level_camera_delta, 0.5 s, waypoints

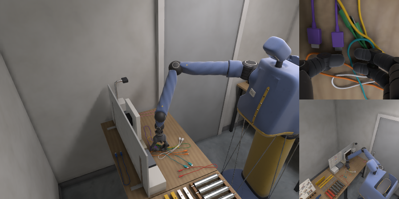R 46 1380 1276, 1 100 -2, 95 0 30, 16, tips 0 -20 159, 15 18 160, -15 18 160. Base. Camera 1389, -2 56 83, 100 3 0

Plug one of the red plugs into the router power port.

R500508500500500500501t500500500i500500500m500500500 B500500500
